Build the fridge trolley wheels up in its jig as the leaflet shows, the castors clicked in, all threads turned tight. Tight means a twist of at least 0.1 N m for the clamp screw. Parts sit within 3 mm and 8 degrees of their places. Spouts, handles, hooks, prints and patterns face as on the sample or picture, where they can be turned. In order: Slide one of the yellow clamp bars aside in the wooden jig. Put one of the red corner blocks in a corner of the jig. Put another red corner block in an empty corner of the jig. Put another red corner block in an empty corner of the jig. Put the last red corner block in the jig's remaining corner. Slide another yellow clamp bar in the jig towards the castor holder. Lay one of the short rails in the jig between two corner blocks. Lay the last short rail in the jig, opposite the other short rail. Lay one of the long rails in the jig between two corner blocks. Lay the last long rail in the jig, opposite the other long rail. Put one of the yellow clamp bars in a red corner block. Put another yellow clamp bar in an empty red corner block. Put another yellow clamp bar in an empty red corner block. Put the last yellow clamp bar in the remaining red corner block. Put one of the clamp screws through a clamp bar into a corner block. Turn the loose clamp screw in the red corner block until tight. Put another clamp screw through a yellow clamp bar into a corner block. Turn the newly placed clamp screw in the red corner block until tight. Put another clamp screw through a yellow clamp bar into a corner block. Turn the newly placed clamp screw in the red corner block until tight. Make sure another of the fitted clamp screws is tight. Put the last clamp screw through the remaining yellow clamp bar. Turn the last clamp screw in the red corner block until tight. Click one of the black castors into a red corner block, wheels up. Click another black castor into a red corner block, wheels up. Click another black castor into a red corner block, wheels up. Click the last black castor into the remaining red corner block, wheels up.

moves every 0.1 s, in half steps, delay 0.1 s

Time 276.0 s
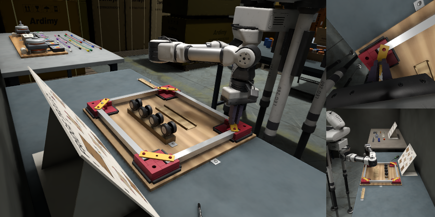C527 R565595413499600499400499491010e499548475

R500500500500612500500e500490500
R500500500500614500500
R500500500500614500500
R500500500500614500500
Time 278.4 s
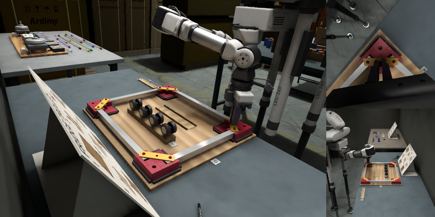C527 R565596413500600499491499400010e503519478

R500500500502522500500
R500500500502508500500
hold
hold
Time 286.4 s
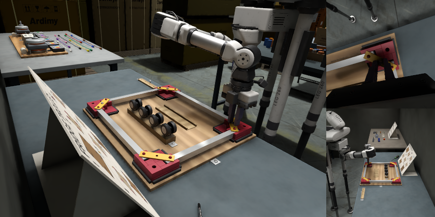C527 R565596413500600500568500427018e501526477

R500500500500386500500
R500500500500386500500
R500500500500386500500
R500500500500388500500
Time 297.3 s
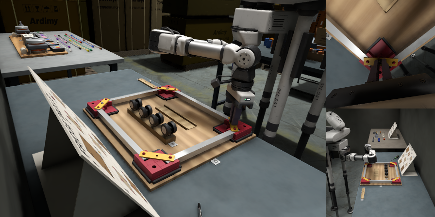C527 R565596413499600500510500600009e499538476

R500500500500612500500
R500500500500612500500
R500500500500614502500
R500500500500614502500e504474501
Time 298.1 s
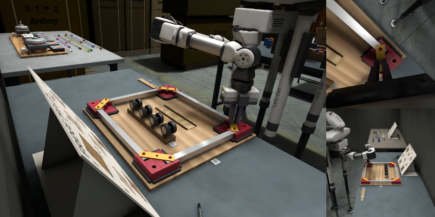C527 R565596413500600500599500483009e502526477

R500500500500614502500e506472501
R500500500500614500500
R500500500500608500500e502488502
R500500500500580500500e496510501
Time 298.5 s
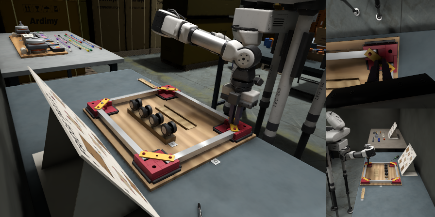C527 R565596413499600499554500416010e503521478

R500500500500550500500e496518499
R498500500500524500500
hold
hold
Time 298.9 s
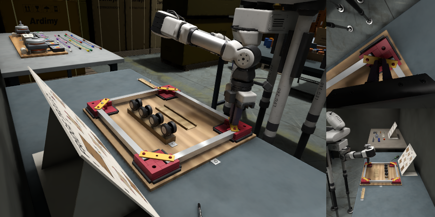C527 R565596413500600499524499403009e502524478

R500500500500520500500
R500498500500536500500
R500498500500528502500
hold
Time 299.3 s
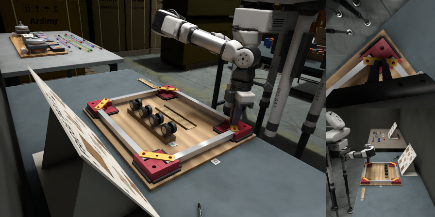C527 R565596413500600499509499400009e503522478

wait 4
R500498502
hold
hold
R500498500500520500500
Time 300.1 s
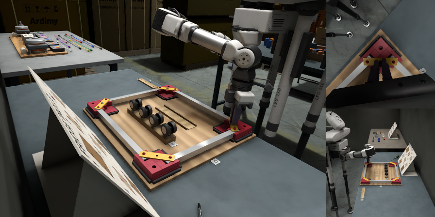C527 R565596413499600499507499400009e503521478

R500496500500536500500
R498496500500528500500
hold
hold
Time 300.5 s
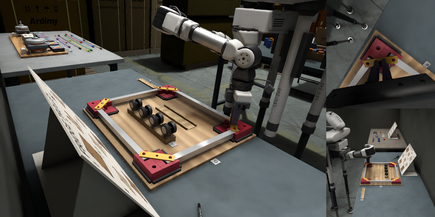C527 R565595413499600499490499401009e504520478

R500498500500520500500
R500498500500536500500
R500498500500528500500
hold
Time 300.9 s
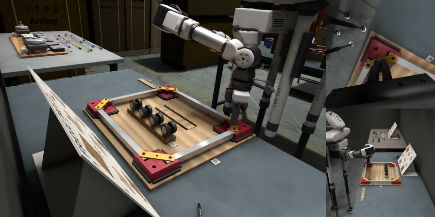C527 R565596413499600499473499404009e504518478

hold
R500498500500520500500e500500500
R500498500500536500500
R500498500500528500500
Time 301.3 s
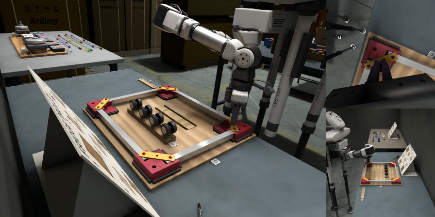C527 R565596413499600499460499408009e504517478

hold
hold
R500498500500500500514
hold
hold
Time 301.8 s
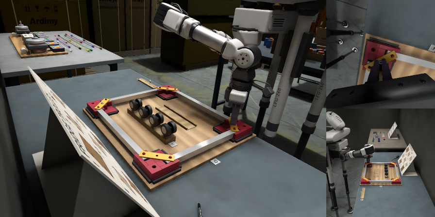C527 R565595413499600499456499410009e505517478

hold
hold
hold
R500498502
R497488503500498500500
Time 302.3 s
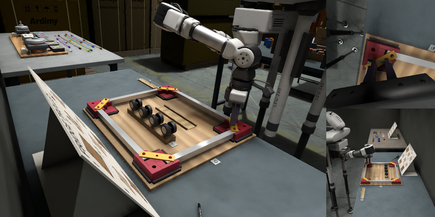C527 R565595413499600499456499410023e505517478

R491478506500490500500
R472478520500468500500
R450484535500446500497
R433492549500428500500
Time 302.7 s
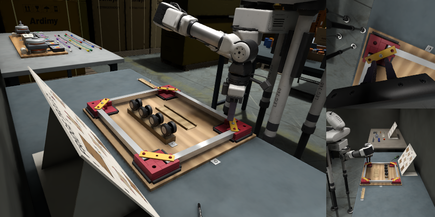C527 R559591417499600499477499403023e503518488

R426496555500418500500
R422498555500412500500e501554608
R422498557500412502500e508556605
R427500562500412502500
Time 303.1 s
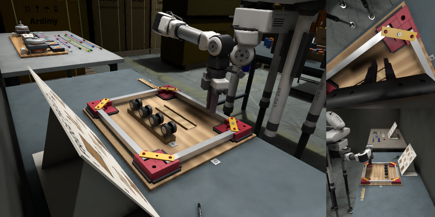C527 R542590429500600499538499407020e503529512

R434502565500410502500
R441502570502410502500
R446500573502412500500
R449500578500412500500
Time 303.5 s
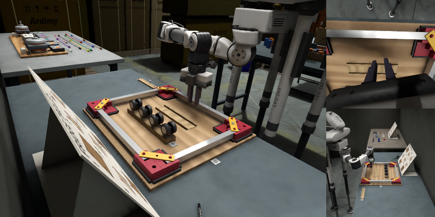C527 R529590444500600500586500449020e510539533

R454500581500410500500
R458500583500410502500e567514586
R462500582500410502500e572504581
R465500585502412500500e575504576
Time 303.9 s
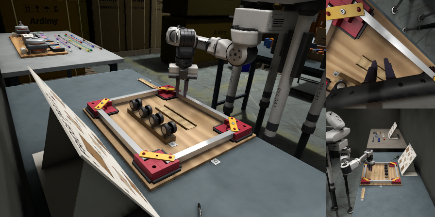C527 R519590462499600500599501512020e524545552

R466502589502412500500e582496570
R468502591500412500500e588504567
R470500588500412500500e588490559
R476500579500422500500e574494541
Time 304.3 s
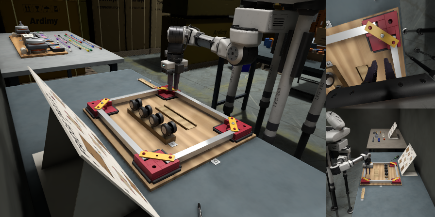C527 R512591481500600500573501569020e542545566

R481500565502436502500e558504531
R486500548500452500500
R489500535500466500500
R496500519502482500500
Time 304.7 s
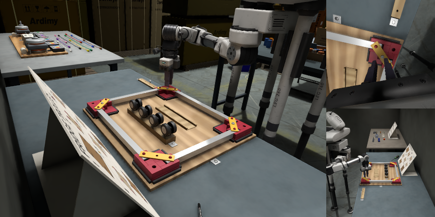C527 R509591493500600500542500591020e552547571

R499500506
R500500500500498500500
hold
hold
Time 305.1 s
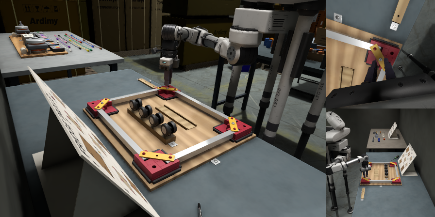C527 R509591494500600500539500592020e552547572

hold
hold
hold
R500502500
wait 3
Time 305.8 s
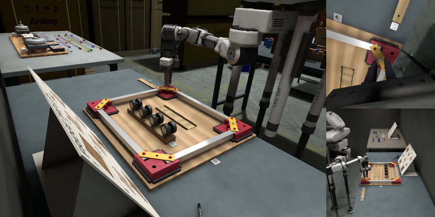C527 R509591494500600500540500592020e552547572

R500508498
R500518498
R500522500
R500520500
R500512500
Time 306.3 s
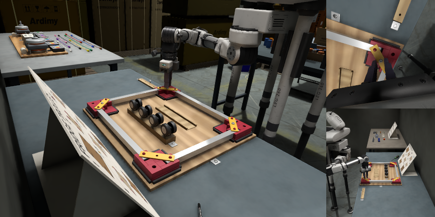C527 R509595494500600500540500592020e552549572

hold
hold
R500500500500500500480
hold
hold
